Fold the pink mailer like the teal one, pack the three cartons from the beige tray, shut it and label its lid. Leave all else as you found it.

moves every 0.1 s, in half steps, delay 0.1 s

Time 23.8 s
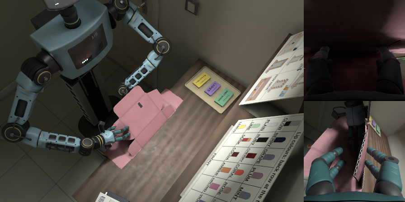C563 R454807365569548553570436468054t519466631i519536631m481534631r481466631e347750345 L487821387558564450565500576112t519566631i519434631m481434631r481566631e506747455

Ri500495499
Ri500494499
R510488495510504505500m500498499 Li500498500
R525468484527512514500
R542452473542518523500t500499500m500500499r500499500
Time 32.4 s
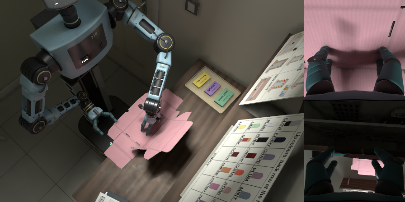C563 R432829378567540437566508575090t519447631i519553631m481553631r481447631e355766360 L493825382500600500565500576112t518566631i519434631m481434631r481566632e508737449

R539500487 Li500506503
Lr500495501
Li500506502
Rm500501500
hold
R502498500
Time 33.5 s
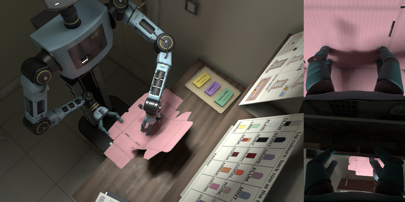C563 R438825377567541438564508576090t519447631i519553631m481554632r481447631e359767359 L493825382500600500565500576112t519566631i519434631m481434631r481566631e508737449

R519436483506492500500 Lt500497501
R528442476510492505500 Lr500494502
R536450469519494511500 Lm500504502
R542460465523496514500 Lt500497500
R545468461525498516500e515468455
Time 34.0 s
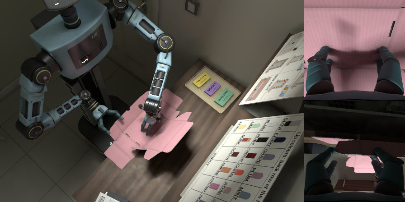C563 R443812373568549446559506580090t519447631i519553631m481553631r481447631e356759350 L493825382500600500565500576112t519566631i519434631m481434631r481566631e508737449

R551478456527498520500
R553488456530500522500 Lt500498501
R545498461527500520500
R538504469525502518500
R532508474521502517500
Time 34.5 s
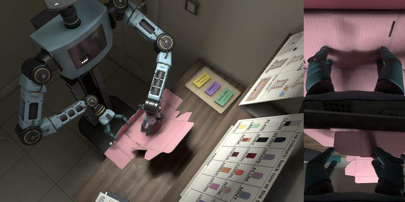C563 R451809366561567457558500582090t519447631i519553631m481553631r481447631e360754343 L493825382500600500565500576112t519566631i519434631m481434631r481566631e508737449

R530512476519504517500 Lt500498502
R532518472521504521500
R534524470524504522500
R528522476519504519500
Ri500499501 Lm500505502
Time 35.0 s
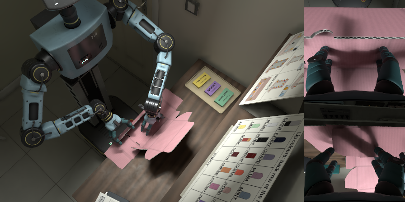C563 R457811361550580468559495581091t519446631i519554631m481553631r481447631e365752340 L493824382500600499565501576112t519566632i519434631m481434631r481566631e509737449

hold
R504506498500502498500 Lt500498500
R487496511487500485500t500502501i500498501
R468484528472498472500
R447482548459498463500t500503501i500498500
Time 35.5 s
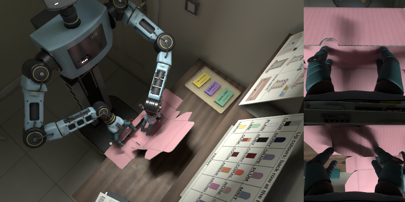C563 R457812360549581469560495580092t519446631i519554632m481553631r481447631e365753340 L493824382499600499565501576112t519566631i519434631m481434631r481566631e509737450

R436488559453498459500
R434502563455500461500
R434516563462502467500t499502500i500499500
R420522564470502474500t499501500i500501500e469524544
R410520560477502482500t500499500e468514536
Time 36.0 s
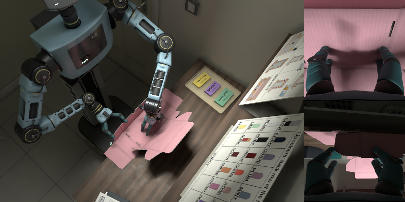C563 R445810371567553448559504581088t518448632i519552631m481553631r481447631e355759350 L493825382500600500565500576112t519566631i519434631m481434631r481566631e508737449

R429512543
Lr500495502
R491502509
hold
hold
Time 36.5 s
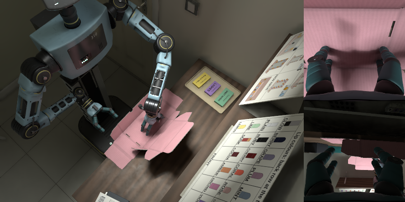C563 R434812378570544444560506580090t519447632i519553631m481553631r481447631e352759353 L493825382500600500565500576112t519566631i519434631m481434631r481566631e508737449

Lt500498501
hold
R502500500
R502502498
Lm500504502
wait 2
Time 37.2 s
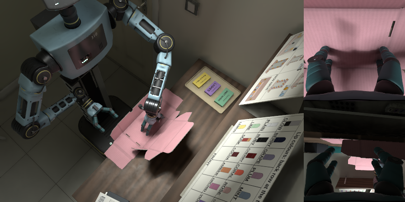C563 R434812377570545444560506580090t519447632i519553631m481553631r481447631e352759352 L493825382500600500565500576112t519566631i519434631m481434631r481566631e508737449

R491504493513502515500
R481508485530504534500
R470512476548506553500
R466516470556508562500
R464518468561508568500
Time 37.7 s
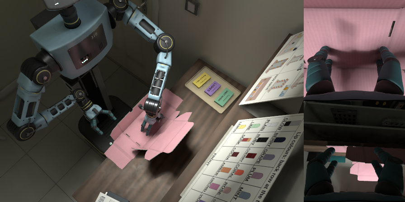C563 R430814374557567452561504579090t519447632i519553631m481553631r481447631e350755349 L493825382500600500565500576112t519566631i519434631m481434631r481566631e508737449

R464518466563506570500
R467520460563506568500
R475522452556506562500
R492524446541506543500
R512520443
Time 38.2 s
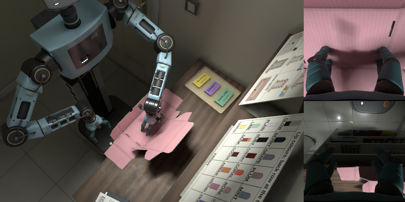C563 R422820365512599490564500577090t519447632i519553631m481553631r481447631e352742337 L493825382500600500565500576112t519566631i519434631m481434631r481566631e508737449

R520508442
R524494442504500502500
R532486446
R541484449504500500500 Lm500505501
R551484460504500500500e531502488
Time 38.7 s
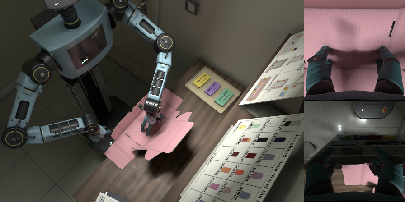C563 R427820354508600495564498577090t519447632i519553631m481553631r481447631e354740335 L493825382500600500565500576112t519566631i519434631m481434631r481566631e508737449

R560484472506500498500e539506489 Lm500504501
R565486487506500498500
R568486497
R562490504504500500500m500501499
R556494504
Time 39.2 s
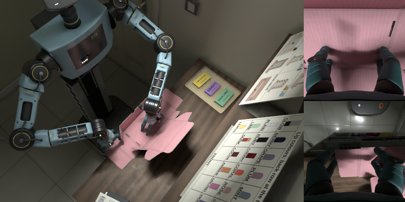C563 R440817350509600499564495577090t519447632i519553631m481552631r481447631e364743334 L493825382500600500565500576112t519566631i519434631m481434631r481566631e508737449

R552496502502500500500 Lr500495503
R550496503502500500500
R555494508504500502500
R551492511506500504500m500502500
R516494497 Lt500497502r500494502
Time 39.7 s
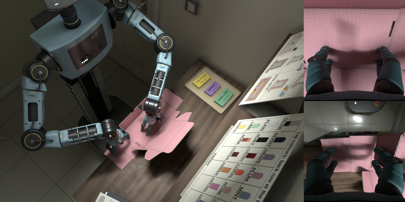C563 R451816351508600502564493577089t519447632i519552632m481553631r481447631e374747334 L493825382500600500565500576112t519566631i519434631m481434631r481566632e508737449

R468496476m500501500
R419502461491502493500m500499500 Lt500497501r500494501
R393508459479502481500i500502499
R384514476462502467500i500501499 Lr500495501
R389518494447502454500
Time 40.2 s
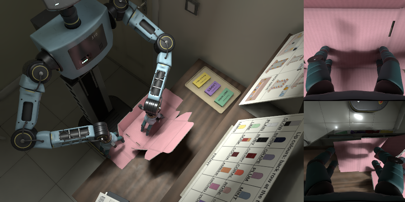C563 R440817345514599496564494576090t519447632i519553631m481553631r481447631e363742333 L493825382500600500565500576112t519566631i519434631m481434631r481566631e508737449

R400524507440502446500
R414534508440502440500
R434558501442502438500
R451582491443500436500 Lt500498501m500503502
R475590484450498441500
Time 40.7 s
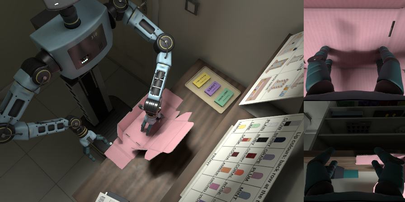C563 R421824342549576457565501576090t519447632i519553631m481553631r481447631e341734339 L493825382500600500565500576112t519566631i519434631m481434631r481566631e508737449

R493584478459496451500e520594553
R514556475474498468500e528570534 Lm500504502
R528530472 Lr500495502
R527510478
hold
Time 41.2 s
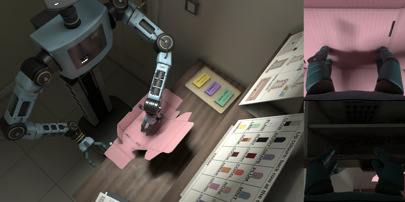C563 R422837337568547444564500577090t519447632i519553631m481553631r481447631e343749348 L493825382500600500565500576112t519566631i519434631m481434632r481566631e508737449

R504502498498500500500 Lm500504501
Li500505502
hold
hold
R506462494504490506500
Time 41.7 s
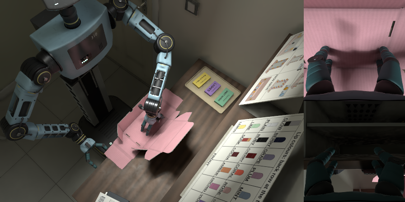C563 R423837336568547444564500577090t519447632i519553631m481553631r481447631e344750348 L493825382500600500565500576112t519566631i519434631m481434631r481566631e508737449

R509424487509478511500
R519404483515470519500
R529408484522470523500 Lt500497500
R545420483530476528500
R557428484536480532500
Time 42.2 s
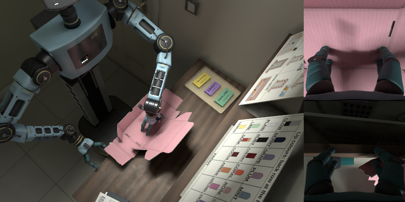C563 R426823333569559459551499586090t519447632i519553631m481553631r481447631e340736341 L493825382500600500565500576112t519566631i519434631m481434631r481566631e508737449

R564436492534484528500m500500501
R562440504530486524500
R559446512525488520500
R555450516523490520500 Lt500498501
R555458518521496521500 Lt500498502r500495503
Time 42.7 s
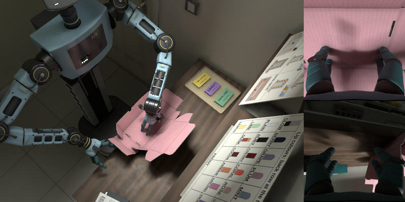C563 R437811333559579481543489589090t519447632i519553631m481553632r481447631e342725335 L493825382500600500565500576112t519566630i519434631m481434631r481566631e509737449

R554462522517502521500
R554466526513508521500
R554468530514510523500m500500499
R561470544516512529500 Lm500503501
R568472557520514535500m500501499
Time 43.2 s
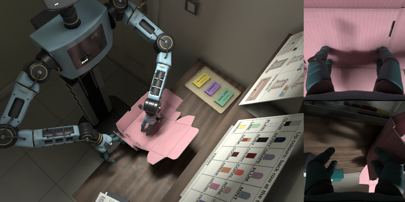C563 R449803339543590490549486586090t519447632i519553631m481551631r481447631e354730330 L493824382500600500565500576112t519566631i519434631m481434631r481566632e508737449

R569478569518512533500e615544486 Lr500495501
R563488574516510525500m500504499
R551498569517514513500
R538504560520520503500i500502500
R531508548m500503500
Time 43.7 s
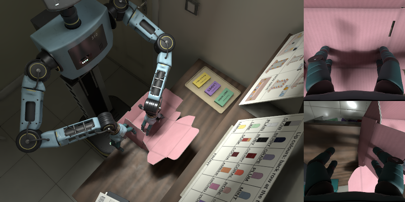C563 R461801353528596500560483578086t519447632i519549631m481553631r481447631e374738329 L493825382500600500565500576112t519566631i519434631m481434631r481566631e509737449

R527512538510510497500i500505500m500501500
R524518532i500507500m500499501
R522522527i500509499
R515518519i500510499
Ri500510499
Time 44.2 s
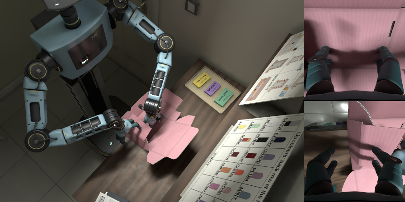C563 R465803359529596503563479575087t519447632i519550632m481553631r481447631e378742331 L493825382500600500565500576112t519566631i519434631m481434631r481566631e509737449

Ri500508499
R502504502498500500500 Li500504502
Ri500504499
R502502502
Ri500502499 Lt500497500
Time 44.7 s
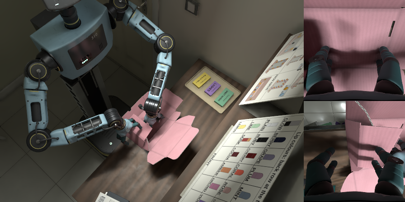C563 R466804360529596503563479575093t519447632i519556631m481553631r481447631e379743332 L493825382500600500565500576112t519566631i519434631m481434631r481566631e509737449

R496498496i500501499
R474482470i500500499
R448468437
R424472409i500497500 Li500505501
R413492396i500497501
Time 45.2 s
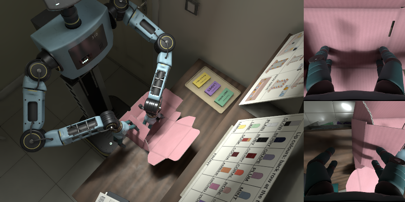C563 R461801353529596503563479575094t519447632i519557630m481553631r481447631e374740330 L493825382500600500565500576112t519565631i519433631m481434631r481566631e509737449

R406524390i500497501 Lt500498501
R408540392t500493500i500504501m500507500r500493500 Li500505502m500503502
R432512416498500506500t500488500i500512501m500513500r500487500 Lt500498502
R462464446497500514500t500489499i500511500 L501510508t500493501i500510501m500508501r500491501
R492416472497498520500 L507484514500500500500t500487500i500513500m500513500r500487500
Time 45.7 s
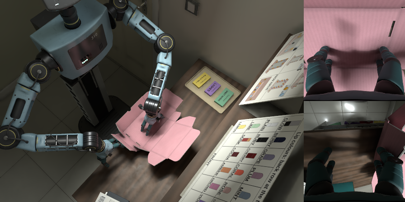C563 R443804332528596503563480575109t519438632i519562632m481562632r481438631e355730330 L493825382500600500565500576112t519566631i519434631m481434631r481566631e509737449

R512398493498498526500 L518460525500498500500m500512500
R542412531498498524500t500499500e573498479 L544454551498498502500t500495501i500508502m500508502r500492502
R571440573498498522500e609524482 L568466580t500485501i500524501m500524501r500476501
R593470606497498516500e636536491 L585484600496500502500t500475500i500539498m500538498r500462498
R604488617499498514500 L593492606496500502500t500499499i500501499m500500499r500500499
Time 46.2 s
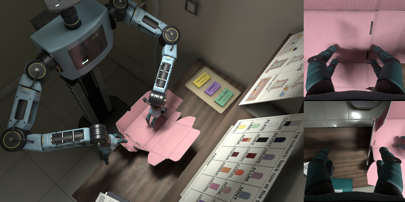C563 R449788336512599501564491576112t519434631i519566631m481566631r481434631e364728327 L501818390499600499564501577074t519547632i519457633m481455633r481544633e515733458

R607496621499500512500 L595494606496500504500t500512499i500483498m500484498r500517498
R604500619499500510500 L593496606e521470601
R602508617499500510500 L593496606498500504500
R596522612499498508500 L595498598498500504500
R576554591498498506500 L603502563
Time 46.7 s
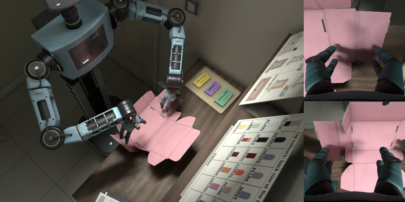C563 R474788363502600500564499576112t519434631i519566631m481566631r481434631e402737334 L523817415496600496564506576089t519553631i519448631m481448631r481552631e521727485

R555584566500500504500 L610508519502500506500
R529610536500500502500 L608514465505500508500
R511624513 L599518427509500507500
R502630502e504538532 L582516416506500506500
R498626500 L563512425506500504500
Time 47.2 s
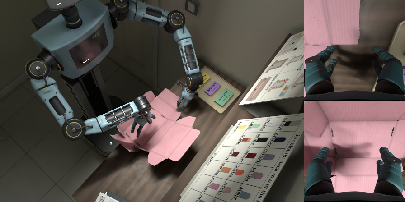C563 R482807372499600500564501577112t519434631i519566631m481566631r481434631e411743343 L544820412491600498564507576090t519553631i519447631m481447631r481553631e520729478

R496600502 L535506453502500502500
R494572502
R496544500
R496530500
L498500500
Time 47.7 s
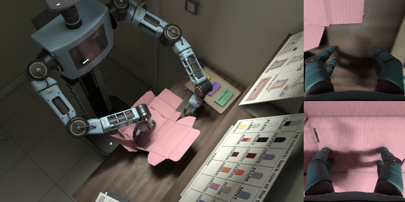C563 R482824372500600500564500577112t519434631i519566631m481566631r481434631e412749348 L550821404489599500564507576090t519553631i519447631m481447631r481553631e515733460

R496516498
hold
Rm500499500
hold
Rt500501501i500499501 L498498496
Rm500499500 L496500476
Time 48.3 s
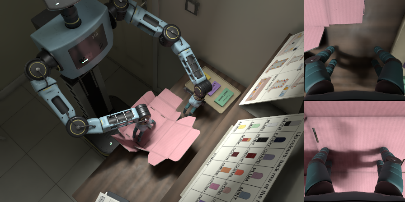C563 R482825372500600500564500577112t519433631i519566631m481566631r481433631e412749348 L550821404489599500564507576090t519553631i519447631m481447631r481553631e515734460

Rr500502501 L491504455
Rt500502501 L480506445
L471506456
L471500490
L478492526498500498500
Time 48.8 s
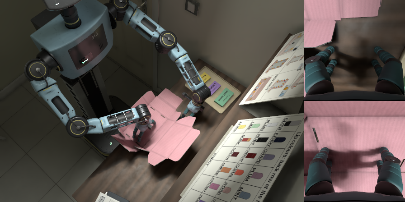C563 R482825372500600500564500577112t519433631i519567631m481566630r481433631e412749348 L547822396489599500564507576090t519553631i519447631m481447631r481553631e510735451

Rm500499501r500502501 L477480548496500496500e553468597
L468472552496500494500
Ri500498500 L449468544496500494500
Rt500502500r500503501 L432468531496500494500
L423472513494500494500
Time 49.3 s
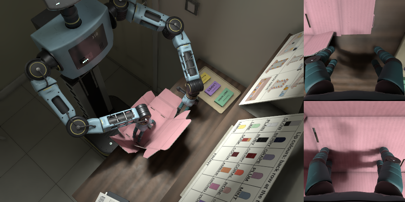C563 R482825372500600500564500577112t519433631i519566631m481566631r481433631e412749348 L540818404493600497564506576089t519553631i519448631m481447631r481553631e519730468

Rm500498501 L422478499494500494500i500499500
Rt499503501 L429490495
L440500498498500498500
Ri500498501 L446508502498500498500i500498500
L450510501498500498500
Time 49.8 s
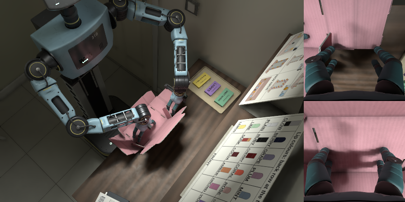C563 R482825372500600500564500577112t518434631i519566630m481567631r481433631e412749348 L526815405497600494564507576089t519553631i519448631m481447631r481553631e521727477

Rr500503502 L447500494496500496500
Rt500503502 L449490483494500494500
Ri500498502r500504502 L461488485494500494500
L479492493i500501500
L501498520i500501500
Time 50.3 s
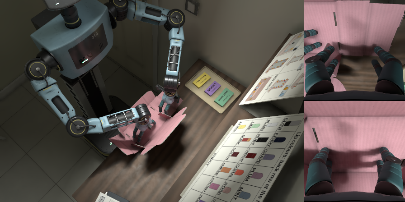C563 R482825372500600500564500577112t518434631i519566631m481566631r481433631e412749348 L516814403501600490564507576091t519553631i519446631m481450632r481553631e521727478

Rr500504501 L517500545m500496499e505486538
Ri500497501m500497501 L524502564m500496499
L523502573
L505506574502500498500m500499500
L479514578504500496500
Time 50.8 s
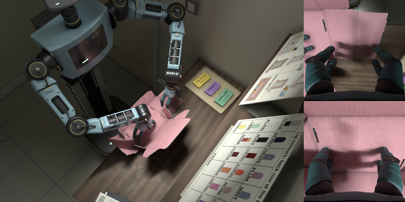C563 R482825372500600500564500577112t518434631i519567631m481566631r481434631e412749348 L519814414501599489564508576090t519553631i519447631m481446631r481553631e521725486

L456522587504500494500m500501500
L445528598504500494500
Rt500503500 L437532609504500494500
Ri500497500 L435530609504500494500
L425528603504500494500
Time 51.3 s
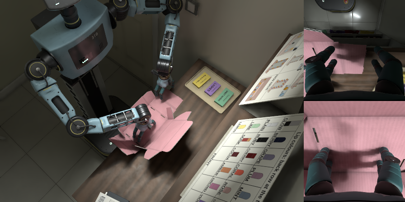C563 R482825372500600500564500577112t518434631i519567631m481566631r481434631e412749348 L510819434506599491565503576090t519553631i519447631m481447631r481553631e518724501

Rt500503501m500497501 L420524590504500496500
Ri500496501 L438514558e486500529
Rr500505502 L466506528
Rt500503502
Ri500497502
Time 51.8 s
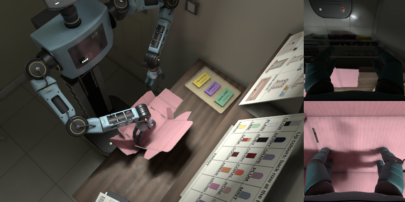C563 R482825372500600500564500577112t519434631i519566630m481566631r481433631e412749348 L498823449508599493565500576090t519553631i519447631m481447631r481553631e514725511

Rm500496502
Rt500504502 L496502498
Ri500496502 L472504494
Rr500505502 L447508488
L440510474
Rt500504501 L455506463
